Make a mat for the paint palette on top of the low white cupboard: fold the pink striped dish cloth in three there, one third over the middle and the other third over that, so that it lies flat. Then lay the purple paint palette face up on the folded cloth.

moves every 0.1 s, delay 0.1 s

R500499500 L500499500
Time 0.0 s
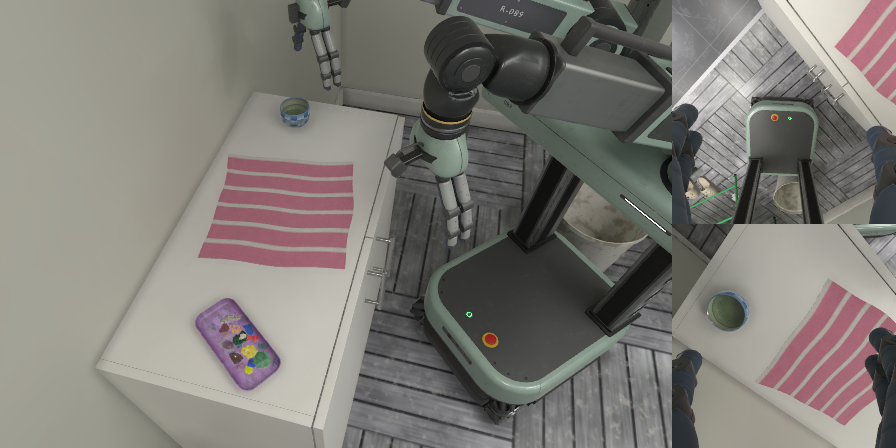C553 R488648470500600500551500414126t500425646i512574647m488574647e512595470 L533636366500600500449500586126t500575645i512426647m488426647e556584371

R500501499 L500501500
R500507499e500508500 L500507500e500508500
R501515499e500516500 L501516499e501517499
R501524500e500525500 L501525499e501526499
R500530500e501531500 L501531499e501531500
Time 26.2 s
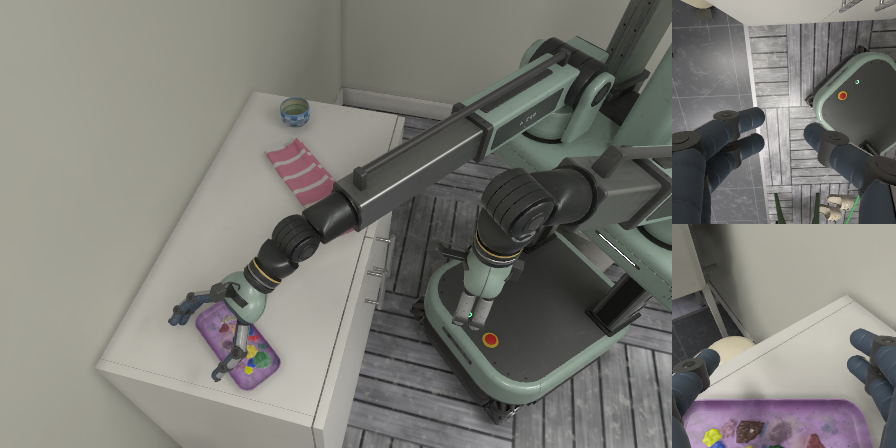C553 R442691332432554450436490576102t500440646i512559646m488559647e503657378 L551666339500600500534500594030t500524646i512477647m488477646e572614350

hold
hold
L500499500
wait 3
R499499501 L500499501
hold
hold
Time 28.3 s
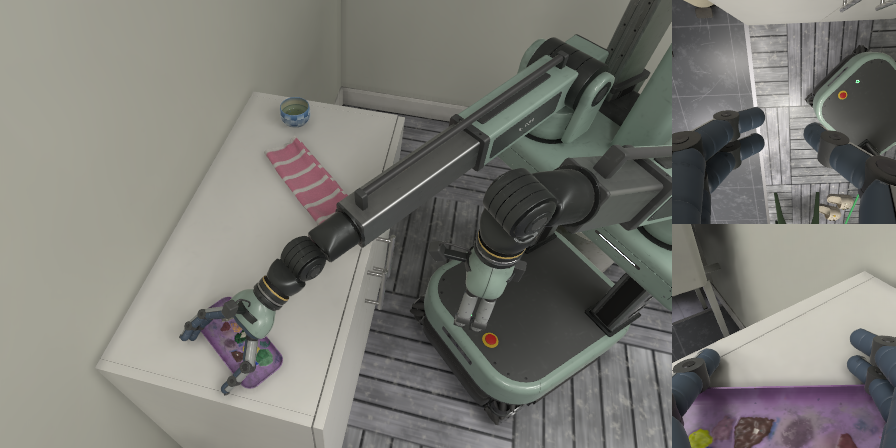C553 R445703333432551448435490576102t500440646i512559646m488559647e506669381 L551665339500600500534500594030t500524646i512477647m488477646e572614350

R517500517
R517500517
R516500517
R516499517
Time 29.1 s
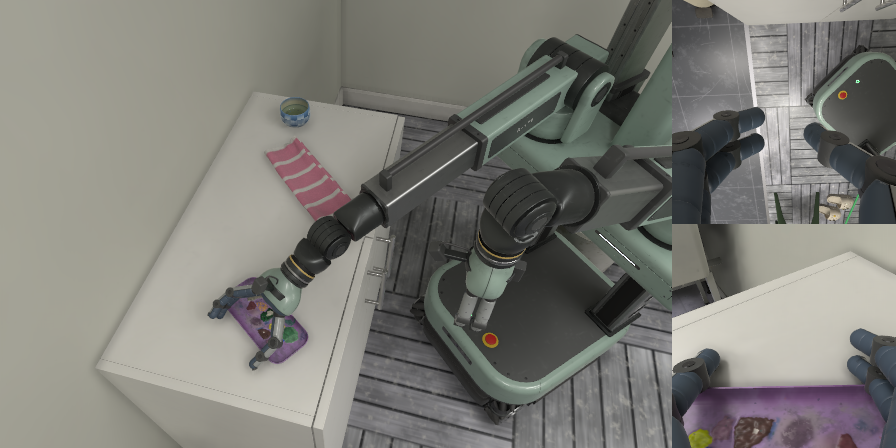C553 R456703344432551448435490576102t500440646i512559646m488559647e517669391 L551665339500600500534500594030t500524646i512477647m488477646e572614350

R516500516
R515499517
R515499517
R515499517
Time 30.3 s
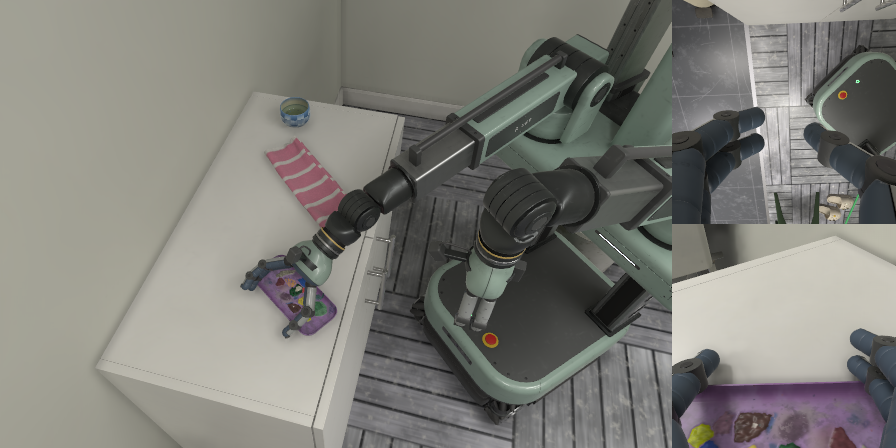C553 R468700357432551448435490576102t500440645i512559646m488559647e530666404 L551665339500600500534500594030t500524646i512477647m488477646e572614350

R502471502
R506474505505497500500
R508480508511494500500
R509488508516491499500
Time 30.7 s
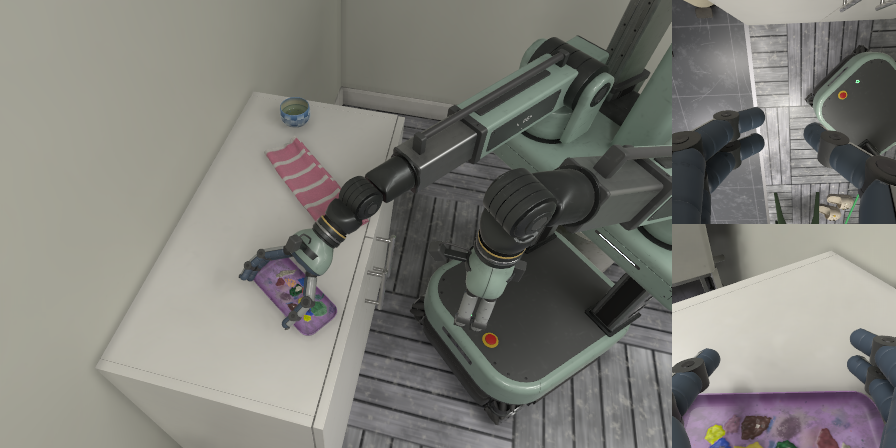C553 R469692358433554449433487573102t500440646i512559646m488559647e531659405 L551665339500600500534500594030t500524646i512477647m488477646e572614350

R508494507520489499500
R506497505521488499500
R505498505521487499500
R505498504521486498500
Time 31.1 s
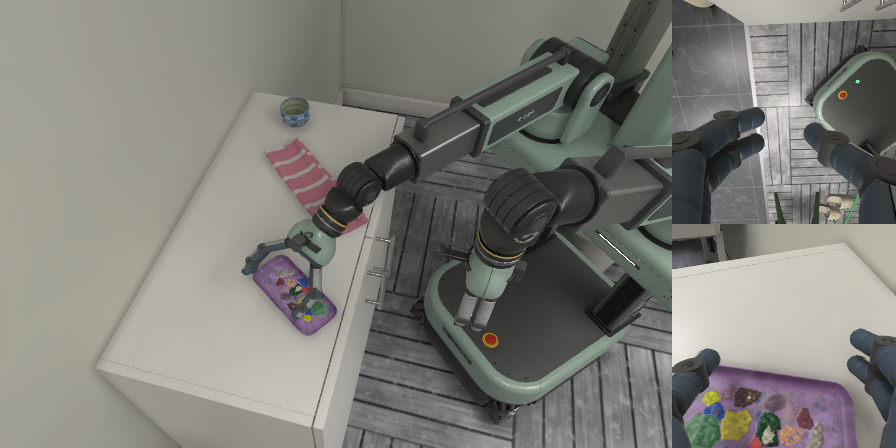C553 R472691361440565454424472559102t500440646i512559646m488559647e529652403 L551665339500600500534500594030t500524646i512477647m488477646e572614350

R505498504520485498500
R505498504520485497500
R505498504519484497500
R504498504519484497500
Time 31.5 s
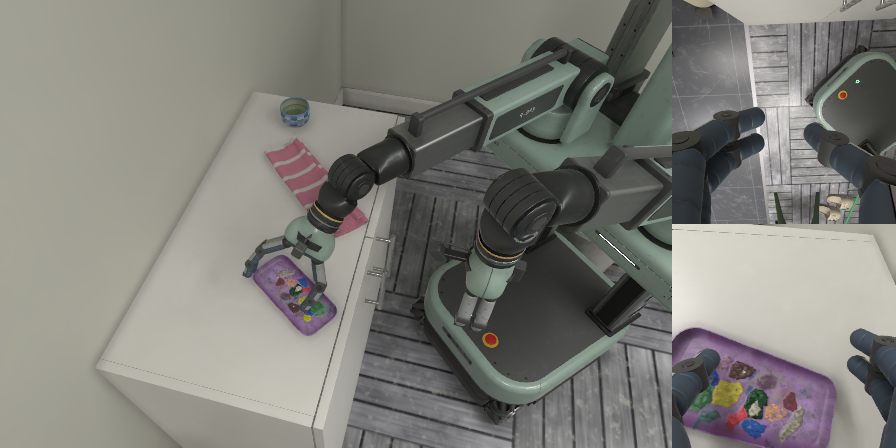C553 R474691362449577461415463538102t500440646i512559646m488559647e525646401 L551665339500600500534500594030t500524646i512477647m488477646e572614350

R504498504518483497500
R504499504518483496500
R504499503517482495500
R504498503517482495500
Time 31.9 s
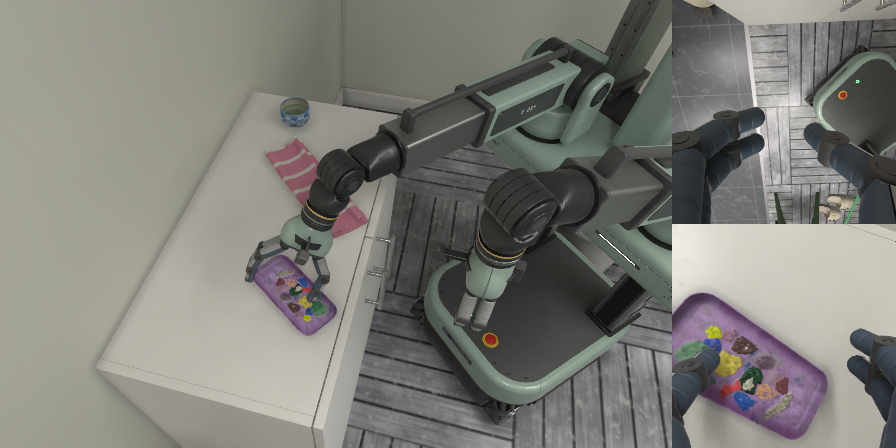C553 R475691364460586469409462513102t500440646i512559646m488559647e520642397 L551665339500600500534500594030t500524646i512477647m488477646e572614350

R504498503516482495500
R504499503516481494500
R503499503515481494500
R503499503514481493500
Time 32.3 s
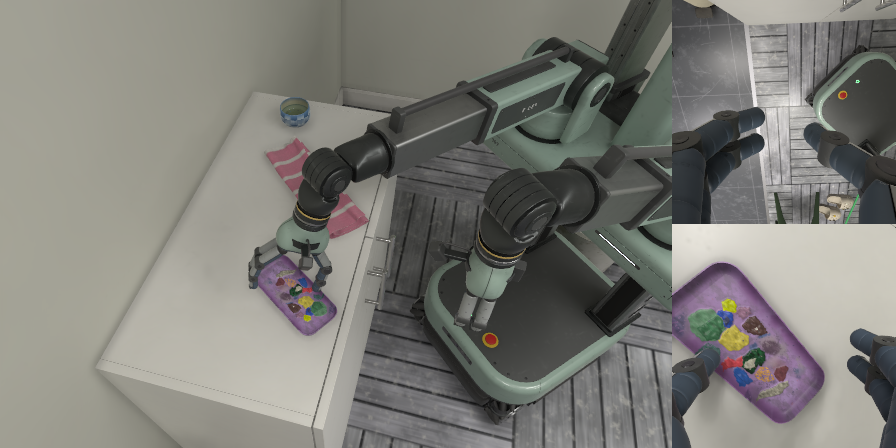C553 R477691365471593477406468487102t500440646i512559646m488559647e515638393 L551665339500600500534500594030t500524646i512477647m488477646e572614350

R503499504514480493500
R504499504513480492500
R504499504513480492500
R504499503512480491500
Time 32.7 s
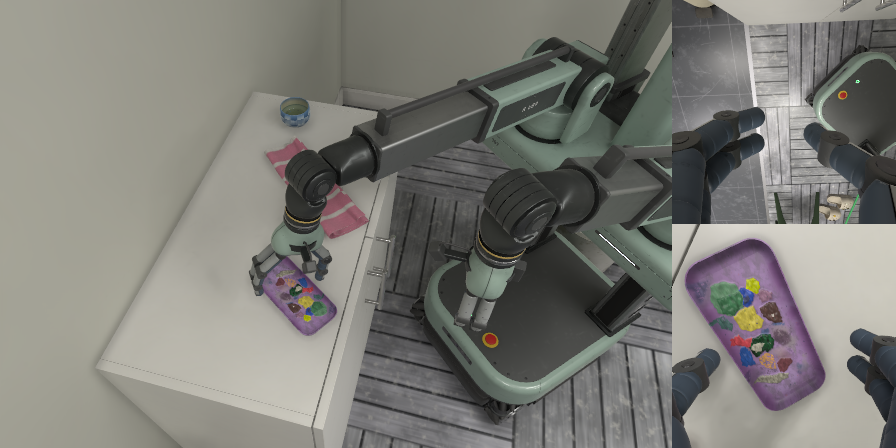C553 R478691366483598487410479462102t500440646i512559646m488559647e509635389 L551665339500600500534500594030t500524646i512477647m488477646e572614350

R504499503511480491500
R504499503510479490500
R503499503509480490500
R502499502507486493500
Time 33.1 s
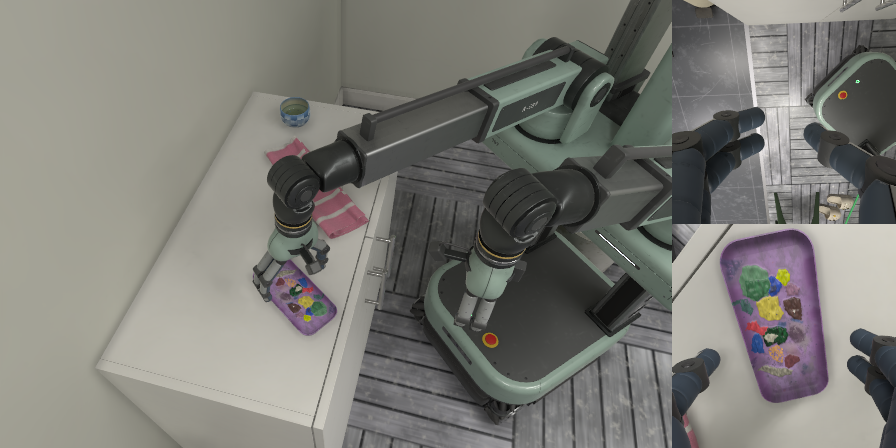C553 R480691367495600496420494440102t500440646i512559646m488559647e503634384 L551665339500600500534500594030t500524646i512477647m488477646e572614350

R501499501504492496500
hold
hold
hold
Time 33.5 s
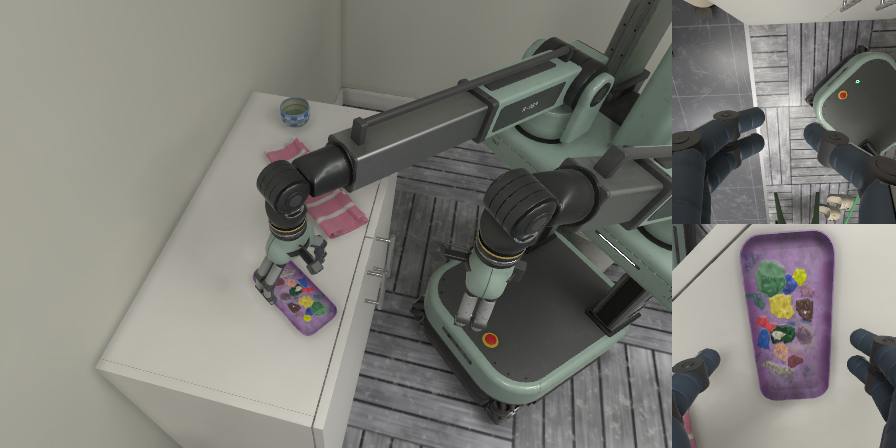C553 R480691368499600499424499435102t500440646i512559646m488559647e501634383 L551665339500600500534500594030t500524646i512477647m488477646e572614350

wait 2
R499507497501499501500
R498515494502498502500
R498521493502497502500
R498522495
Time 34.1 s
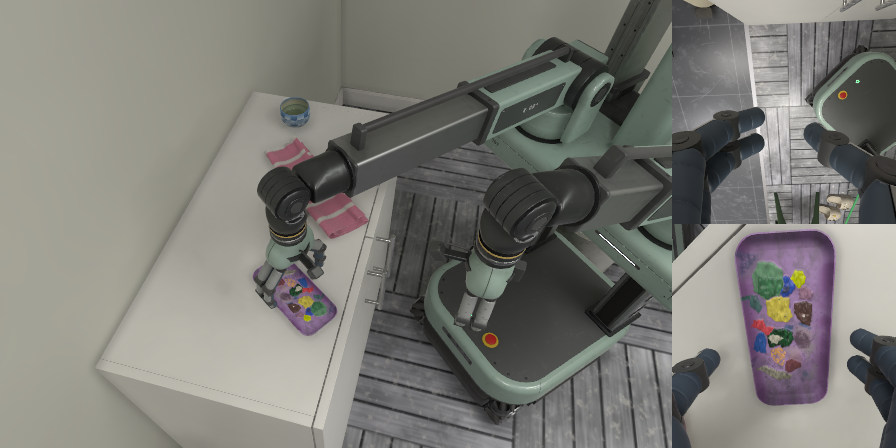C553 R480695366498600501426499433102t500440646i512559646m488559647e501637380 L551665339500600500534500594030t500524646i512477647m488477646e572614350

R499520498
R499518499500499501500
R500515499
R500513500
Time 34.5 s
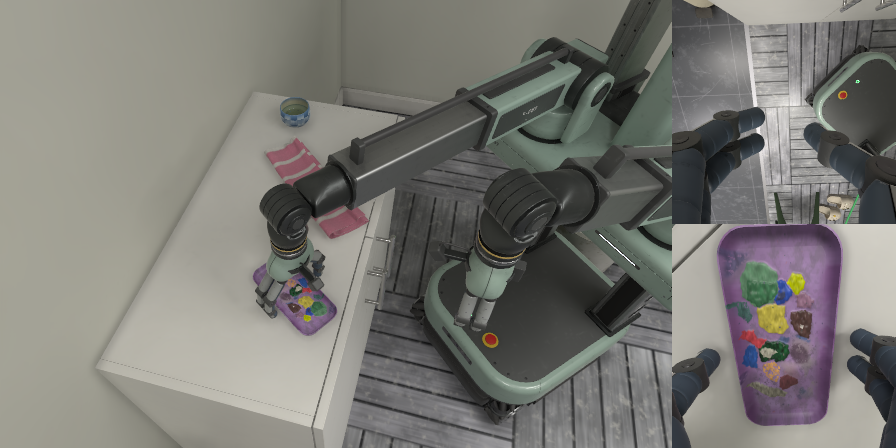C553 R479702366497600501427499432102t500440646i512559646m488559647e501643380 L551665339500600500534500594030t500524646i512477647m488477646e572614350

hold
R500503500
hold
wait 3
R501500500
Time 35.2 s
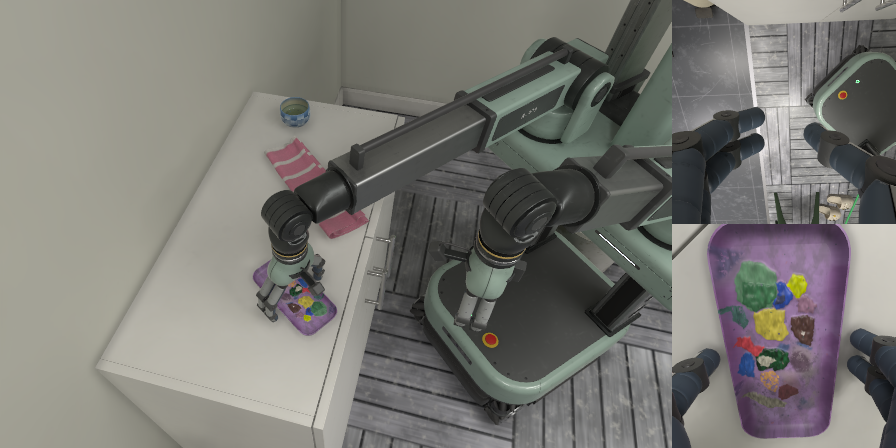C553 R479704365497600502427499432102t500440646i512559646m488559647e501644380 L551665339500600500534500594030t500524646i512477647m488477646e572614350

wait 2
Rt500512500i500488500m500488500
hold
Ri500488500m500488500
Rt500507500i500495500m500490500
Rt500506500i500495500m500495500
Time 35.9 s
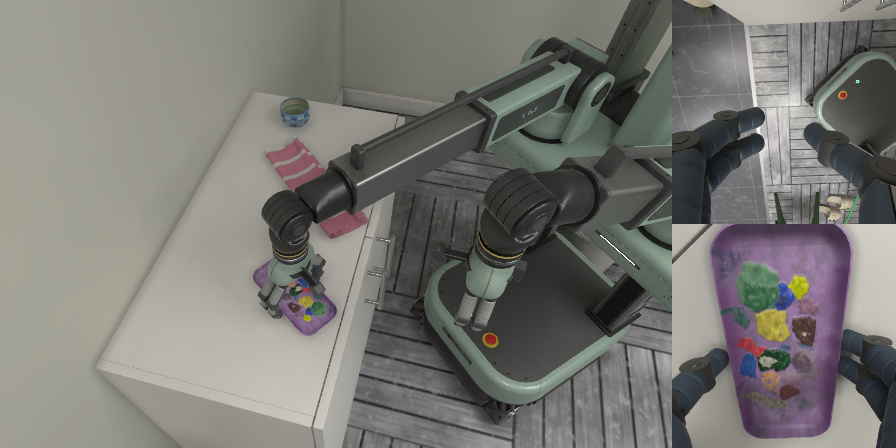C553 R479704365497600502427499432082t500449645i512548646m488547647e501644379 L551665339500600500534500594030t500524646i512477647m488477646e572614350

Rt500501500i500495500m500499500
Rt500494500i500495500m500501500
R500500500t500504500m500496500
Rt500519499i500487500m500486499
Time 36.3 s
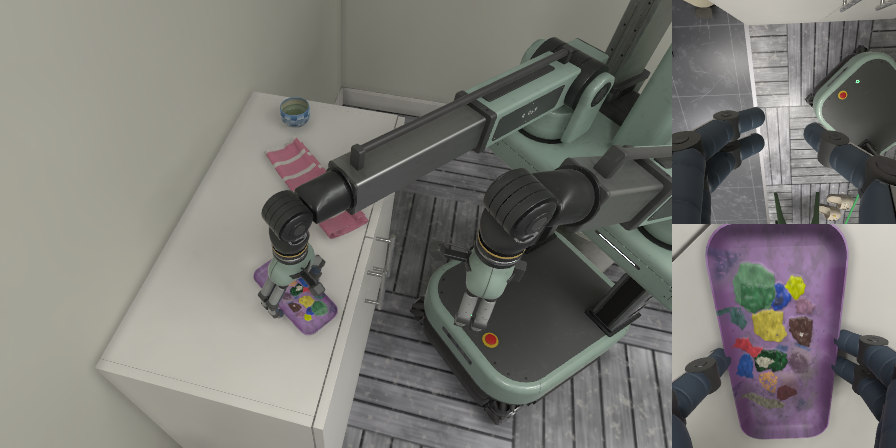C553 R479704365497600501427499432082t500447645i512545646m488546647e501644380 L551665339500600500534500594030t500524646i512477647m488477646e572614350

Rt500533496i500477498m500476497
Rt500534494i500473496m500474496
Rt500533494i500472495m500472495
R500499500
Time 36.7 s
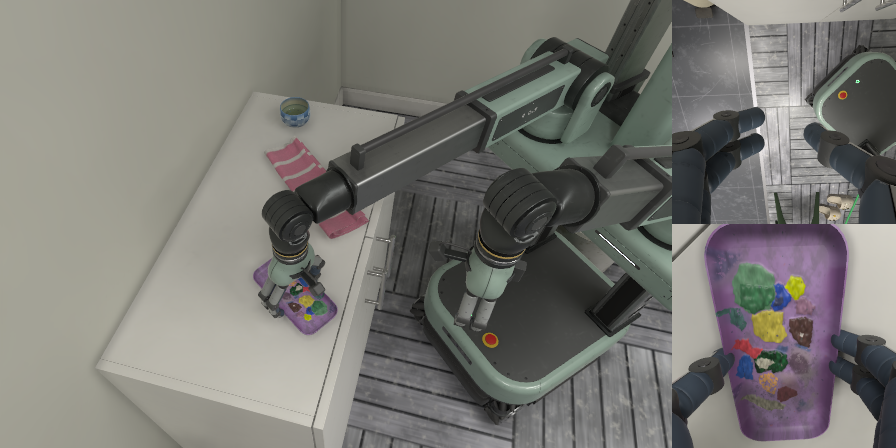C553 R479704365497600501427498432075t500452645i512544646m488544647e501644380 L551665339500600500534500594030t500524646i512477647m488477646e572614350

R500497500
R500493500
R501487500t500531495i500473496m500473496
R501482501
R501477501
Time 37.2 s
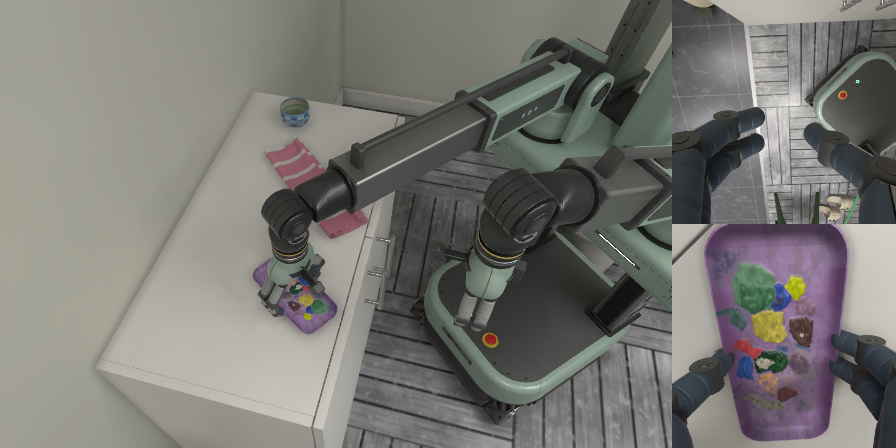C553 R479702365497600501427499432075t500452645i512544646m488544646e501642380 L551665339500600500534500594030t500524646i512477647m488477646e572614350

R501479501
R501485501
hold
hold
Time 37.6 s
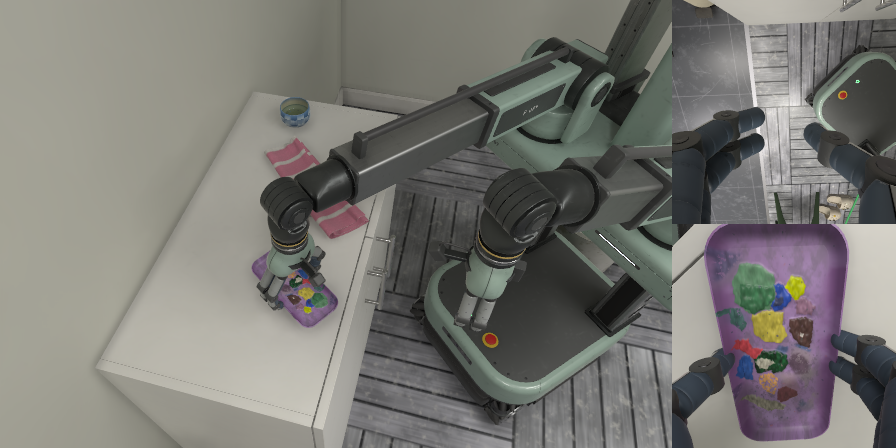C553 R480696366497600501427498432075t500452645i512544646m488544647e501637380 L551665339500600500534500594030t500524646i512477647m488477646e572614350

R500499500
hold
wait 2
R500496511500501500500
R501493524500502500500
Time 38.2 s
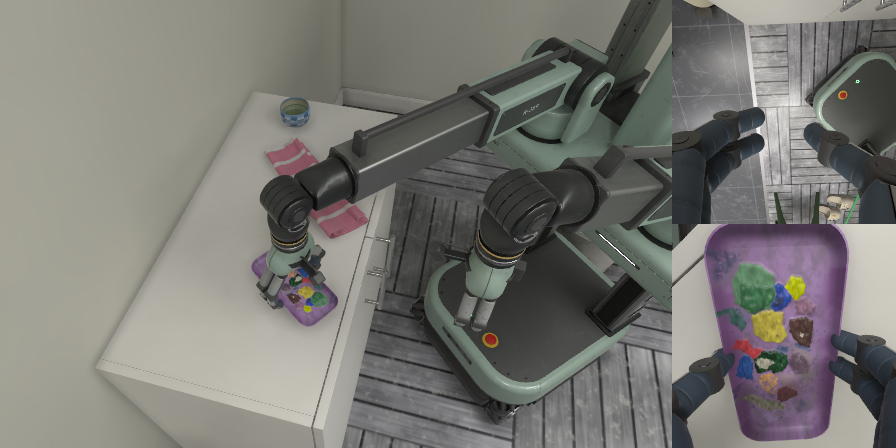C553 R480695366497600501427499432075t500452645i512544646m488544647e501637380 L551665339500600500534500594030t500524646i512477647m488477646e572614350

R503491538
R504491546500503500500
R505492554500503500500
R505494560501504500500
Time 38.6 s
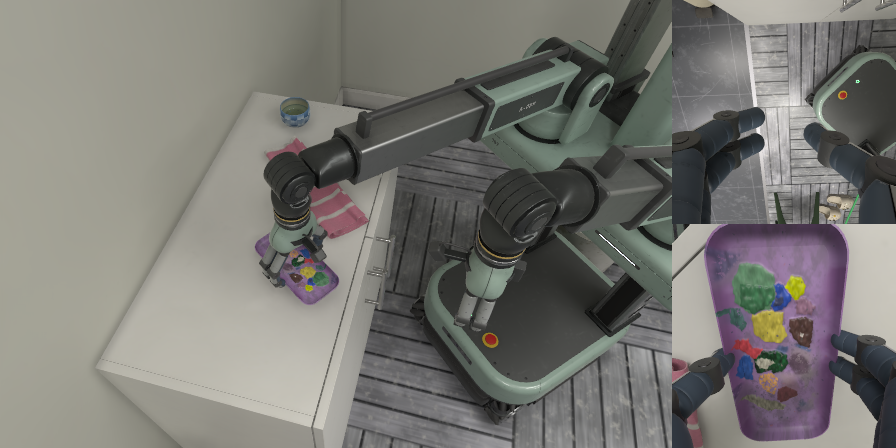C553 R481693380497600501425498434075t500452645i512544646m488544647e503635393 L551665339500600500534500594030t500524646i512477647m488477646e572614350

R506496564501505500500
R506498566500506500500
R506499567500506500500
R506499567500506500500
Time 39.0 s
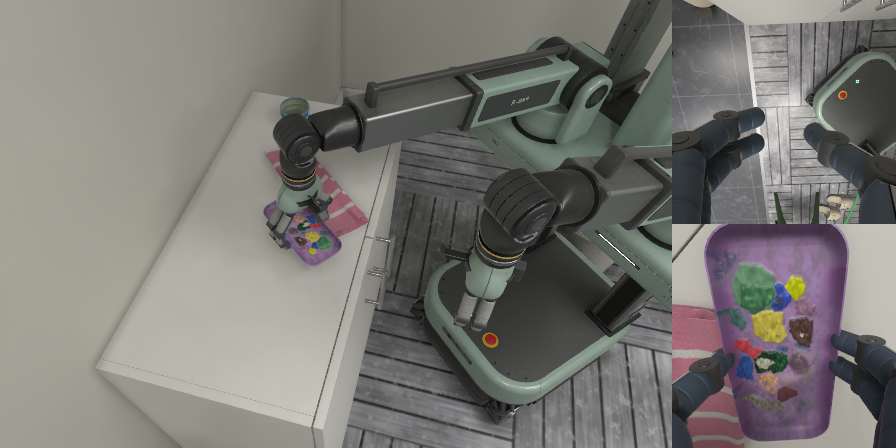C553 R482692401497600501421498439075t500452645i512544646m488544647e507635411 L551665339500600500534500594030t500524646i512477647m488477646e572614350

R506500565501506500500
R506501562501505500500
R506503558501504500500
R505505553500504500500
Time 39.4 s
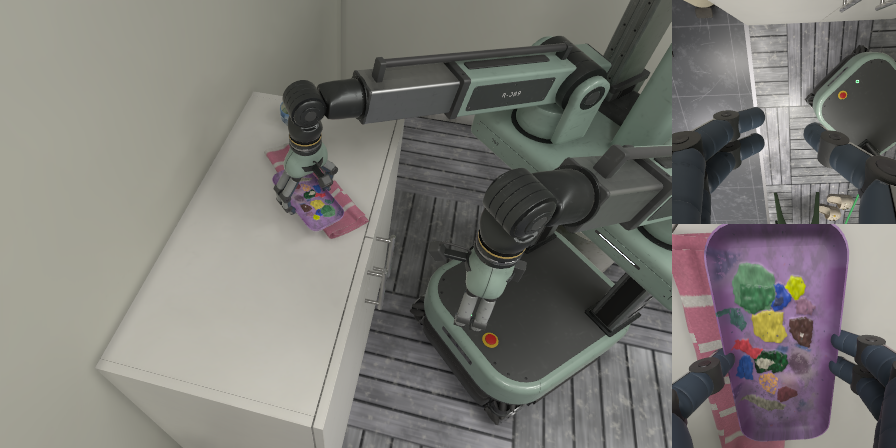C553 R484693422497600502417498444075t500452645i512544646m488544647e510636429 L551665339500600500534500594030t500524646i512477647m488477646e572614350

R504509544
R504514534500503499500
R502517521
R501518511501501500500
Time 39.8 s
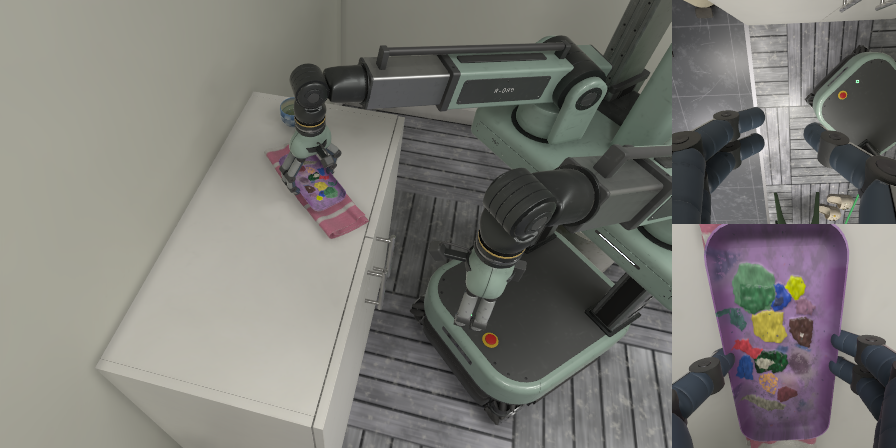C553 R486697434497600502415499447075t500452645i512544646m488544647e511639440 L551665339500600500534500594030t500524646i512477647m488477646e572614350

R500516505
R501513502
R501508500
hold
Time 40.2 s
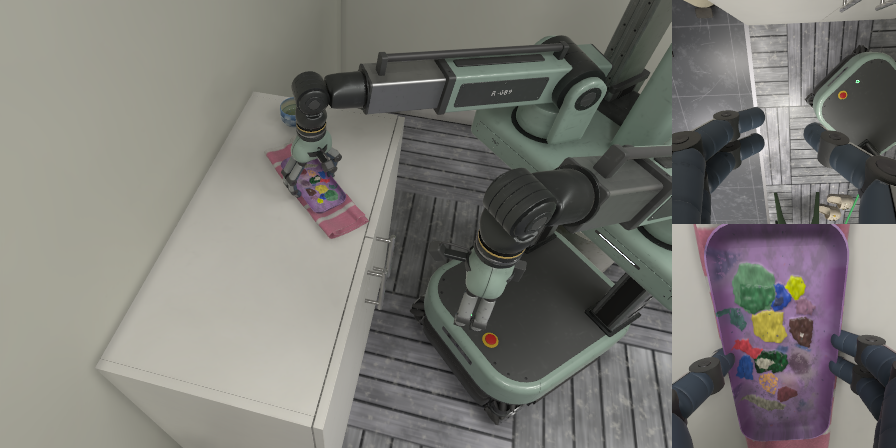C553 R486702435497600502415499447075t500452645i512544646m488544647e512643440 L551665339500600500534500594030t500524646i512477647m488477646e572614350

Ri500474496m500474496
hold
R500499500
hold
Rt500528496i500478497m500478497
Rt500512501i500492501m500492501
Rt500494501i500509501m500509501
Rt500488500i500514500m500515500
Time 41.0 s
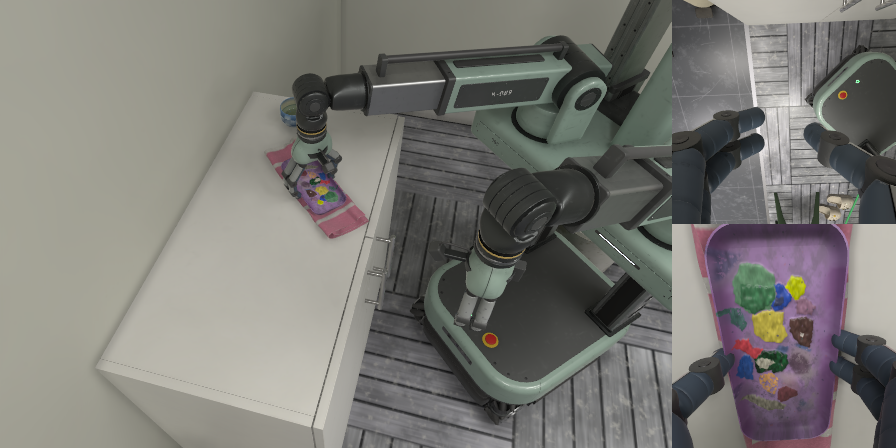C553 R486702435497600502415499447078t500451646i512547647m488546647e512644440 L551665339500600500534500594030t500524646i512477647m488477646e572614350

Rt500486499i500515499m500515499
Rt500491499i500510499m500510499
Rt500497500i500503500m500503500
hold
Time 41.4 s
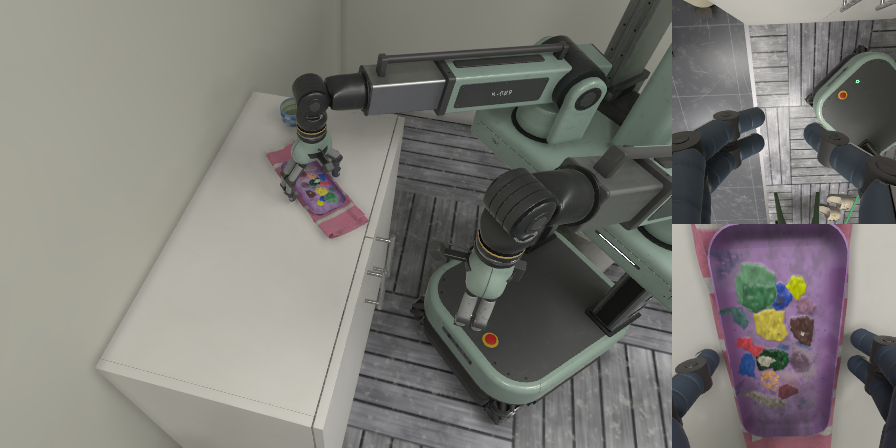C553 R486702435497600502415499447103t500439645i512559647m488560647e512644440 L551665339500600500534500594030t500524646i512477647m488477646e572614350

Ri500499500m500499500
hold
R500494500
R500485500
R501473501
R502461503
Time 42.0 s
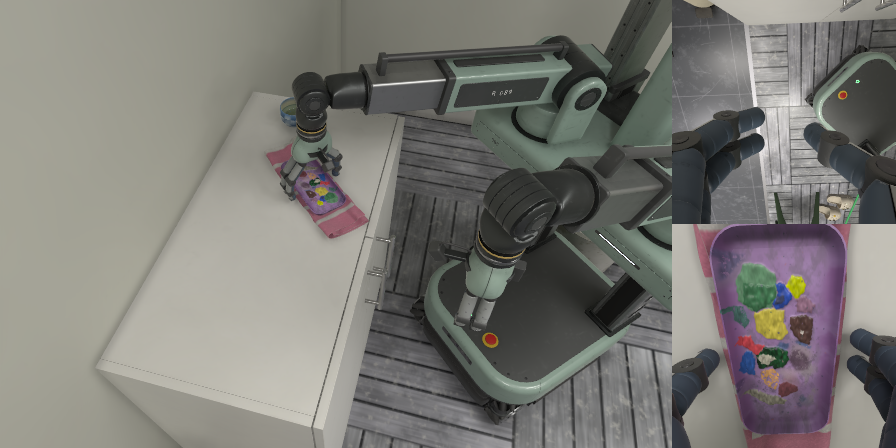C553 R486700435497600502415499447102t500439646i512559647m488559647e512641440 L551665339500600500534500594030t500524646i512477647m488477646e572614350

R505455508
R509453515
R513455522
R517458527
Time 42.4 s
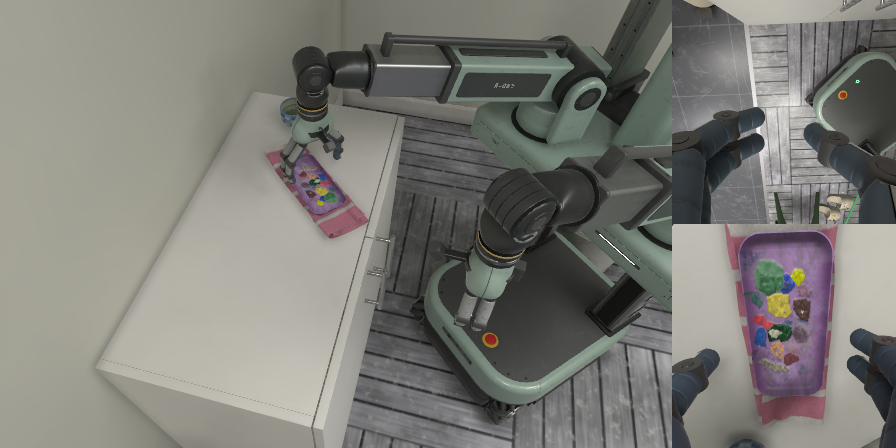C553 R488686438497600502415498447102t500439646i512559647m488559647e514629444 L551665339500600500534500594030t500524646i512477647m488477646e572614350

R519460530
R520463532
R517470528
R511481518
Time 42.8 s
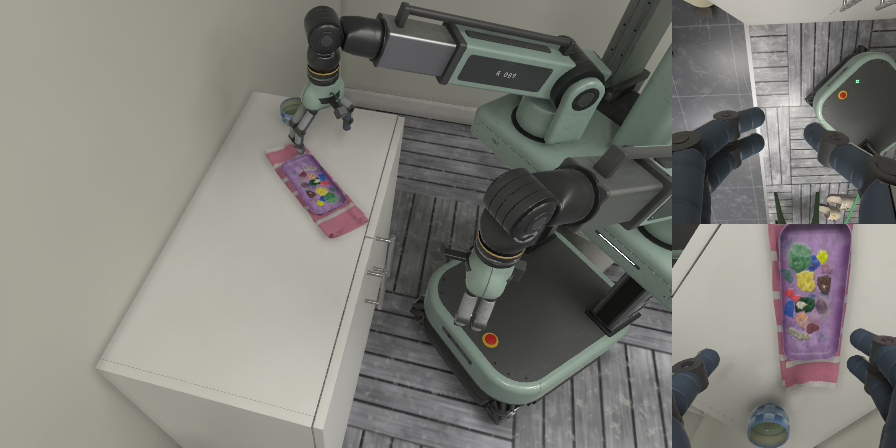C553 R494673448497600502415498447102t500439646i512559647m488559647e520619452 L551665339500600500534500594030t500524646i512477647m488477646e572614350

hold
hold
hold
hold
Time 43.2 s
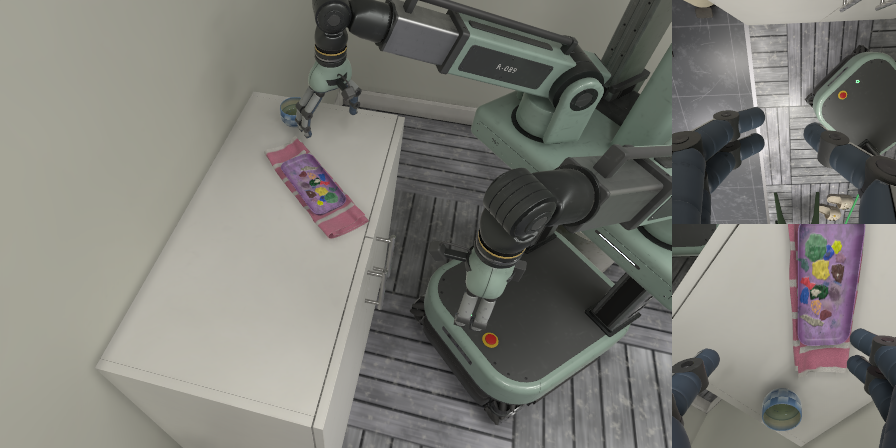C553 R496670451497600502415499447102t500439646i512559647m488559647e521617454 L551665339500600500534500594030t500524646i512477647m488477646e572614350

hold
hold
hold
hold
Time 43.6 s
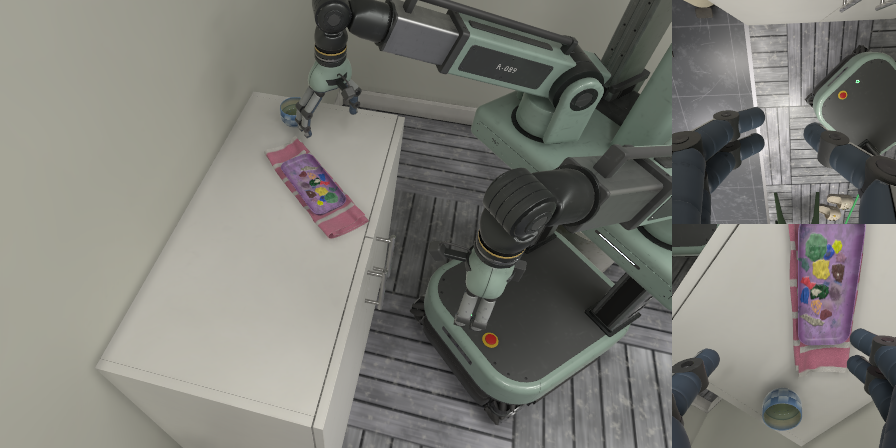C553 R496670451497600502415499447102t500439646i512559647m488559647e521617453 L551665339500600500534500594030t500524646i512477647m488477646e572614350

hold
hold
hold
hold
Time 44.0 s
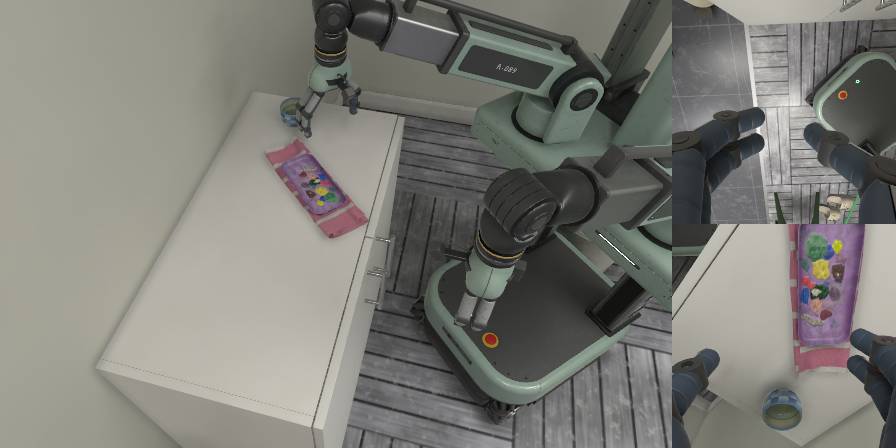C553 R496670451497600502415499447102t500439646i512559647m488559647e521617453 L551665339500600500534500594030t500524646i512477647m488477646e572614350

done
